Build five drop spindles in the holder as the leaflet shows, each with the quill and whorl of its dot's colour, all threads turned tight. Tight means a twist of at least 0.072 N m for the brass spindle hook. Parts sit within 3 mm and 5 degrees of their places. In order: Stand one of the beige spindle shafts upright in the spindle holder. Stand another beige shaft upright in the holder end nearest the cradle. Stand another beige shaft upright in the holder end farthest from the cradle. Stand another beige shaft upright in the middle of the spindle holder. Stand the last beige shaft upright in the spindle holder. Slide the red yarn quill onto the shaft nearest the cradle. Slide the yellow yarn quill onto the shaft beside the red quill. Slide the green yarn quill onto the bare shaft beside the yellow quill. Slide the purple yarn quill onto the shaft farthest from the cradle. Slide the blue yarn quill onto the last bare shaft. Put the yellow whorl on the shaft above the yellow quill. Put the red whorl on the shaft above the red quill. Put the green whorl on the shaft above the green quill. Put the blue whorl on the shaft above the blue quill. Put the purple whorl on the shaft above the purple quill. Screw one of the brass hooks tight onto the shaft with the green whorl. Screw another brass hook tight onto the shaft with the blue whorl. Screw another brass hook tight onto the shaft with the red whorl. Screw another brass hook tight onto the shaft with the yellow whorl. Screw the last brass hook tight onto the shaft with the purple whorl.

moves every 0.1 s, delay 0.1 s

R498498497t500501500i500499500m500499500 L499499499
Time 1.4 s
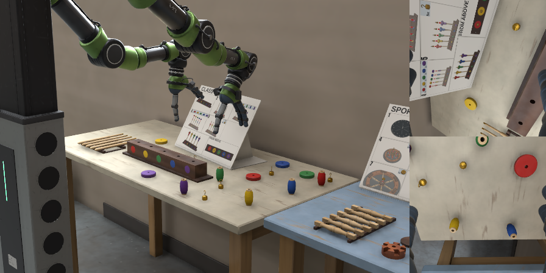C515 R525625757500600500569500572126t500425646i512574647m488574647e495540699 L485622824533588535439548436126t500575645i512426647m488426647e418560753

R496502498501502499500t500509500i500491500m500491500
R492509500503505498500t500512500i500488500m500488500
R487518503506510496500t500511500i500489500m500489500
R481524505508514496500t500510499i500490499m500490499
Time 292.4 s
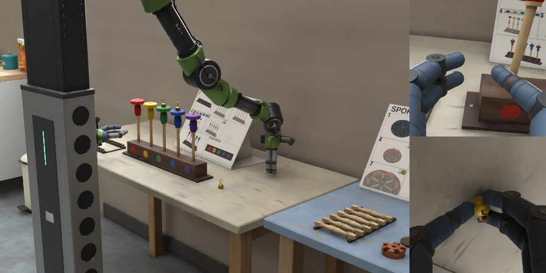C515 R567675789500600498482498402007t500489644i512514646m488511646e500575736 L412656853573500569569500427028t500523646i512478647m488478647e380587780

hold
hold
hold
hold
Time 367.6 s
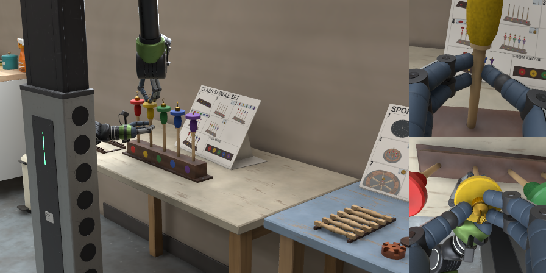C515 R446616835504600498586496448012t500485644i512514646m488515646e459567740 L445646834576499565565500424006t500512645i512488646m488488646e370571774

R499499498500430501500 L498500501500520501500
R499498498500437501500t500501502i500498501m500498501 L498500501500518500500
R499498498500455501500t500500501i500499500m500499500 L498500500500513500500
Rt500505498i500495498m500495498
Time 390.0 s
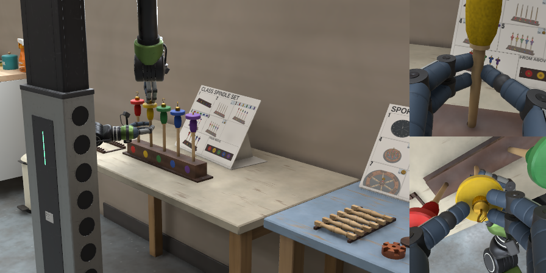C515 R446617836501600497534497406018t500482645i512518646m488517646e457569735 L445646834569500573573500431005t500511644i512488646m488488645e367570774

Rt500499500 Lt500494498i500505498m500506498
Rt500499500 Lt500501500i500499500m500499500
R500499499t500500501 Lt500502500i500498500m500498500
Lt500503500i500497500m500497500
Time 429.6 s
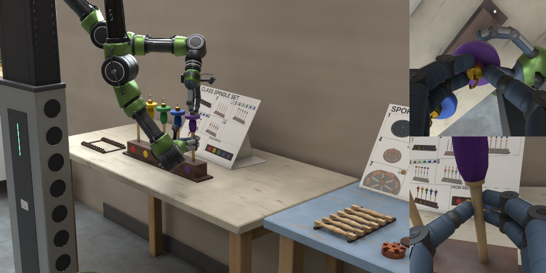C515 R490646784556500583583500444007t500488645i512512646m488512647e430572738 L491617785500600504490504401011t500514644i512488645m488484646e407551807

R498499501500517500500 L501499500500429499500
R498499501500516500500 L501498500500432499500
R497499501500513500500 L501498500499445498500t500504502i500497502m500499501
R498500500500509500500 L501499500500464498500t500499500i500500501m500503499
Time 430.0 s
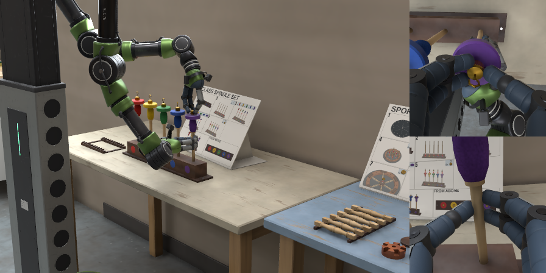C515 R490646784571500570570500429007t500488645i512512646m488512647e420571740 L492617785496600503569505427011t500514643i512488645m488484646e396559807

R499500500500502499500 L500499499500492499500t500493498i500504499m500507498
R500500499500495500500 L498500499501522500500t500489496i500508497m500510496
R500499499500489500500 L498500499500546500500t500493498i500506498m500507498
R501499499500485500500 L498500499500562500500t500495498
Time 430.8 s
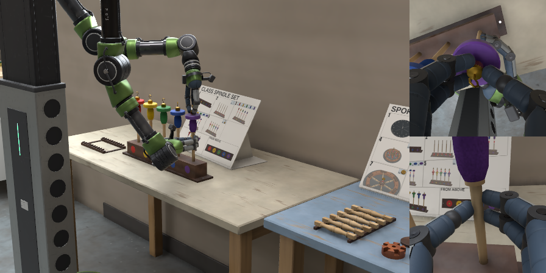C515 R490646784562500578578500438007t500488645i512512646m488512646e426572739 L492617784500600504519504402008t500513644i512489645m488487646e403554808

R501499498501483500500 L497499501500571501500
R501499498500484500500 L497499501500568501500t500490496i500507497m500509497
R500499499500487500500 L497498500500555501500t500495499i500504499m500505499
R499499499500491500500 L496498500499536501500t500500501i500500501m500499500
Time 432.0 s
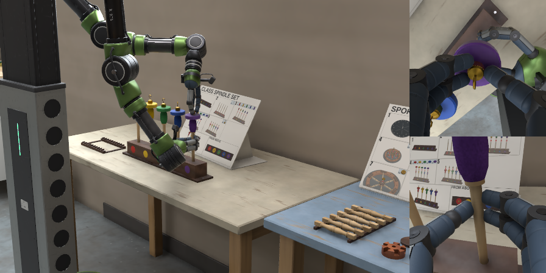C515 R490646784556500583583500444007t500488645i512512646m488512646e431572738 L492617785500600504490504401012t500515644i512487645m488485646e407551807

R497499501500517500500 L500499500499429499500
R497499501500516499500 L500499500500433499500
R497500501500513499500 L500499500500445499500t500499502i500500502m500503501
R497500500500509500500 L500499500500464499500t500502501i500499501m500501500
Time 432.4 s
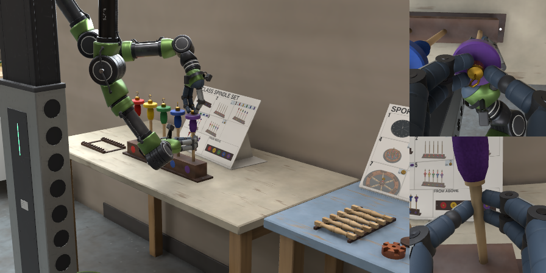C515 R490646784572500570570500428007t500488645i512512646m488512646e420571740 L492617785497600503569504427012t500515644i512487645m488485646e396559807

R499499500500502500500 L499499499500492499500t500497499i500503499m500505498
R499499500500495500500 L498500499500522499500t500494497i500505497m500506497
R500499499500489500500 L497500499500546500500t500495498i500504498m500505498
R500500499500485500500 L497500499500562500500t500498499i500501499m500503499
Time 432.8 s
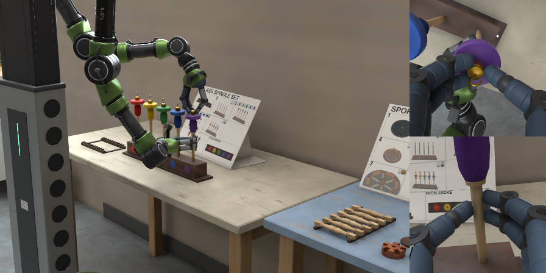C515 R490646784575500566566500425007t500488645i512512646m488512646e418571740 L492617785497600502582503443010t500514644i512488645m488486646e394560806

R501500499500484500500 L497499498500569500500t500498499i500502500m500504499
R501499498500483500500 L497499499499572500500t500496498i500503499m500505498
R501499498500483500500 L497499499499573500500t500494498i500504499m500506498
R501499498500483500500 L497499500499573500500t500493498i500505498m500507498
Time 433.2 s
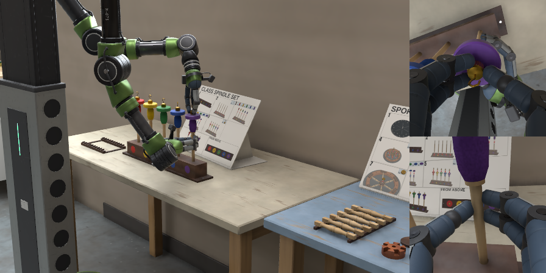C515 R490646784562500578578500438007t500488645i512512646m488512646e427572739 L492617784499600504519504402009t500514643i512488645m488487646e403554808

R501499499500483500500 L497499500499571500500t500492497i500506498m500507497
R501499499500484500500 L497499500500568501500
R500499499500487500500 L497498500500555501500t500496499i500503499m500504499
R500499499500491500500 L497498500500537501500t500501500i500499500m500500501
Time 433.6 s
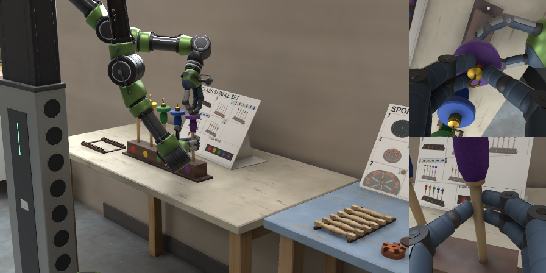C515 R491646784545500589589500455007t500488645i512512646m488512646e439571736 L491617785503600503438504421007t500513643i512490645m488487645e416542806

L497498500499519500500t500502500i500498500m500499500
Lt500501500
hold
hold
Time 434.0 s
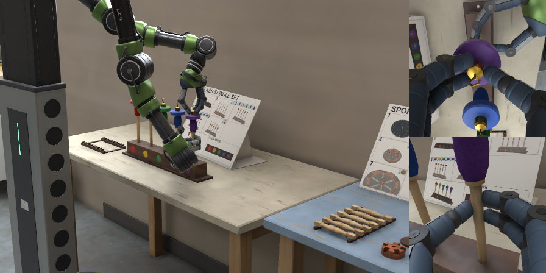C515 R491646783538500592592500462007t500488645i512512646m488512646e445570735 L491617784503600501416503446011t500515643i512487645m488486646e421536804

hold
Li500501500
hold
L498499500500497500500
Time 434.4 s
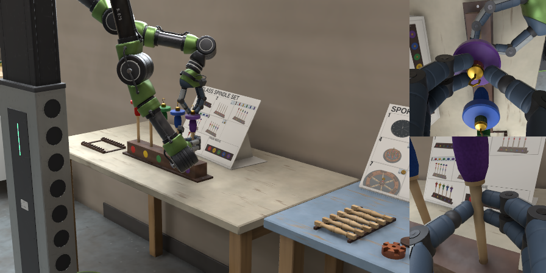C515 R491646783538500592592500462007t500488645i512512646m488512646e445570735 L491617785503600501416503446012t500515644i512487645m488486646e422536804

R498499500500504500500 L498499500501480500500
R497499501500509500500 L499500500501461500500
R496499501500514500500 L499500500501443500500
R496499501500516500500 L499499499500433500500i500501499
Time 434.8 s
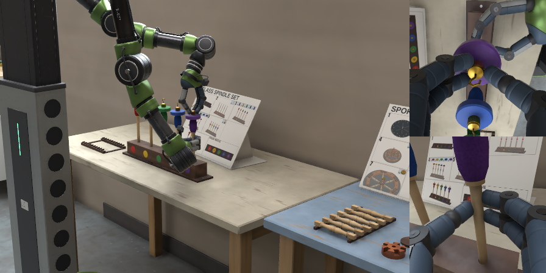C515 R491646783542500591591500458007t500488645i512512646m488512646e442571735 L491617784502600503428504431011t500515644i512487645m488486646e419539805

R496499501500517500500 L499499499499429500500
R496499501500517500500 L500499499499427500500
R497499501500517500500 L500499500499427499500
R497500501500517500500 L500499500500428499500t500499499
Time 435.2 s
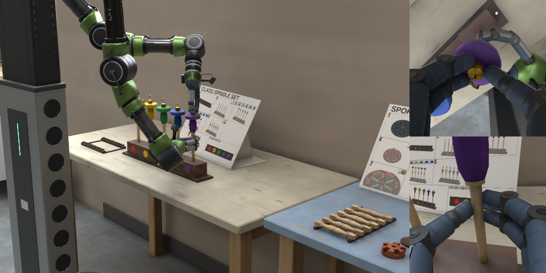C515 R490646784558500581581500442007t500488645i512512646m488512646e429572739 L492617784499600504501504400011t500515644i512488645m488485646e406552808

R497500501500516500500 L499499500500431499500
R497499501500515499500 L500499500500437499500t500503502i500496502m500499501
R497499501500511500500 L500499500500454499500t500499501i500500501m500502500
L500499500500476499500t500493498i500505499m500507498
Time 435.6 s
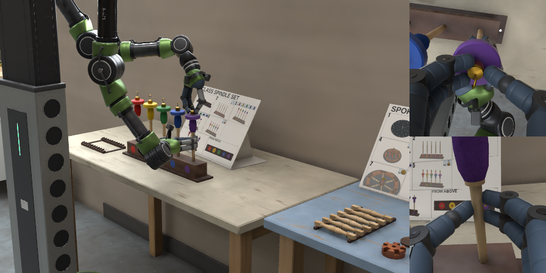C515 R490646784573500568568500427007t500488645i512512646m488512646e419571740 L492617785496600502575504434012t500515643i512488645m488485646e395559807

R499500500500498500500 L498500500500508499500t500488495i500509497m500510496
R500500499500492500500 L498500499500535500500
R501500499500487499500 L497500499501556500500t500491497i500508497m500509497
R501499499500485500500 L498499499500566500500
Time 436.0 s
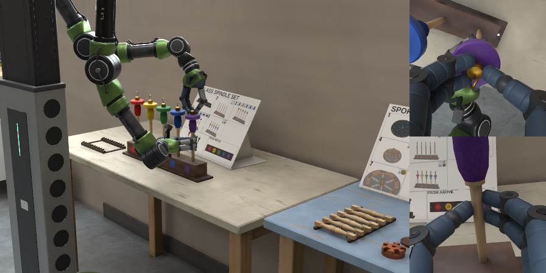C515 R490646784574500567567500426007t500488645i512512646m488512646e418571740 L492617785497600502578504438007t500513643i512489645m488487645e394560806

R501499498500483500500 L497499499499571500500
R501499498500483500500 L497499499499573500500
R501499498500482500500 L497499499499574500500
R501499498500483500500 L497499500499573500500
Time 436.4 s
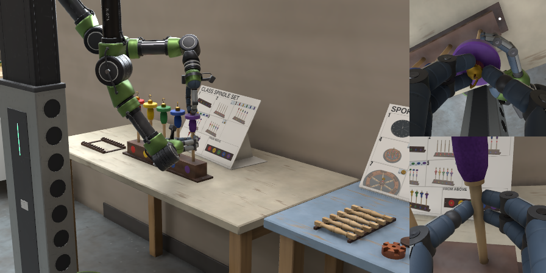C515 R490646784560500580580500440007t500488645i512512646m488512646e428572739 L491617784499600504508504400007t500513644i512489645m488488646e404553808

R501499498500483500500 L497499500499569501500
R500499499500485500500 L496499501500562501500t500493497i500505498m500506498
R500499499500489500500 L496499500500545501500t500498499i500502499m500502499
Lt500501500i500499500m500499500
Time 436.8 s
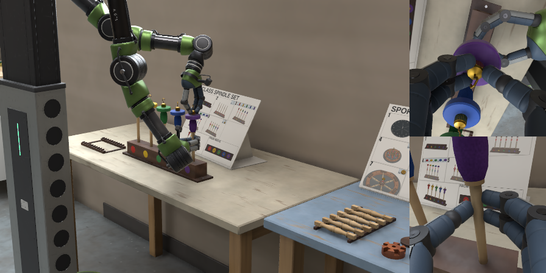C515 R491646783543500590590500457007t500488645i512512646m488512646e441571736 L491617785502600503432504427007t500513644i512489645m488488646e418540805

R498499500500502500500 L498499500500493500500t500502500i500498500m500498500
R497499501500508500500 L498499500500466500500
R496499502500513500500 L499499500500444499500
R496499501500516500500 L500499500500433499500
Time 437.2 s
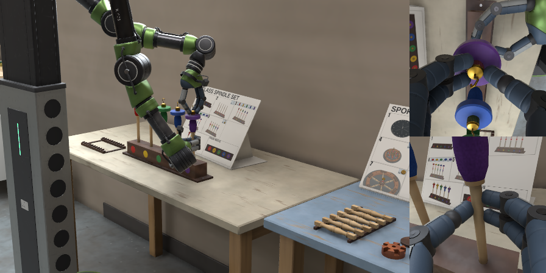C515 R491646783542500591591500458007t500488645i512512646m488512646e441571736 L491617784502600503428503431012t500515644i512487645m488485646e419539805

R496499501500517500500 L500499499500429499500
R497499501500517500500 L500499499499428500500
R497499501500517500500 L500499499499427500500
R497500501500517500500 L500499500499427499500
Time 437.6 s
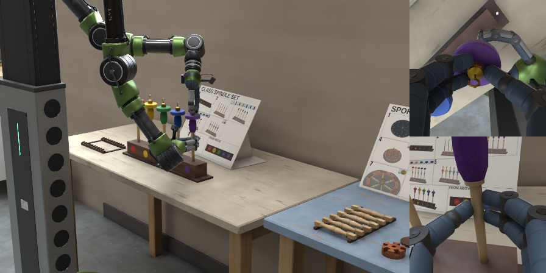C515 R490646784558500581581500442007t500488645i512512646m488512646e429572739 L491617785499600504501504400012t500515644i512487645m488485646e406552808

R497500501500517500500 L500499500500431499500
R497499501500515500500 L500499500500437499500t500503502i500501501m500502501
R497499501500511500500 L500499500500455499500t500501501i500500501m500501500
L500499499t500495499i500504499m500505499
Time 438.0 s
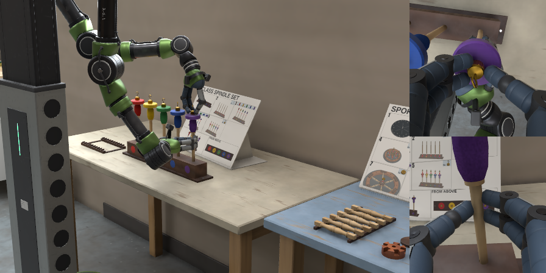C515 R490646784573500568568500427007t500488645i512512646m488512646e419571740 L492617785496600502575504434013t500516644i512487646m488485646e395559807

R499500500500498499500 L499499499500508499500t500488495i500509496m500509496
R500500499500492500500 L498500499500534500500t500488495m500510496
R500500499500487500500 L497500499500555500500i500509497
R501499499500484500500 L497499499500566500500m500509497
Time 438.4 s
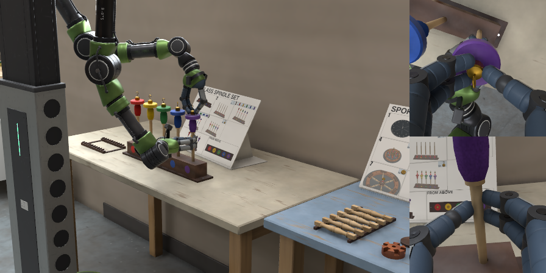C515 R490646784574500567567500426007t500488645i512512646m488512646e418571740 L492617785497600502578504438007t500513643i512489645m488487646e394559806

R501499498500483500500 L497498499499572500500t500491497
R501499498500483500500 L497499499499573500500
R501499498500483500500 L497499499499573500500
R501499498500483500500 L497499500499572500500
